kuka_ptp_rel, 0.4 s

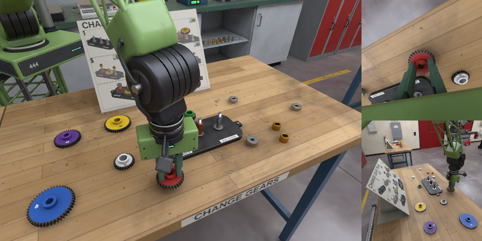R joints 15 52 93 0 35 31, 903 -228 885, 0 0 -100, -72 -69 0, 27. Torso joints 707. Base. Camera 1079 -484 1279, -39 69 -61, 87 48 -2

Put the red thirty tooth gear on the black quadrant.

PTP_REL {A1 -3.14, A2 -4.82, A3 4.95, A4 0.09, A5 -0.32, A6 1.26}
GRIP(0.0)
